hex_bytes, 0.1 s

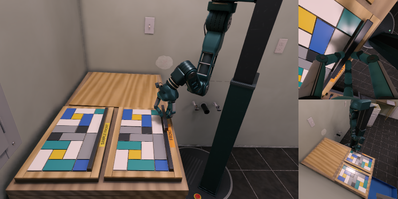R 109 496 748, 0 100 0, 100 0 3, 18, tips 0 -20 153, 14 8 151, -14 8 152. Base. Camera 565, 3 49 87, 100 -6 0

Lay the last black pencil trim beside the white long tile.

7FF800825800800800F9F800800800800800800800800800800800800
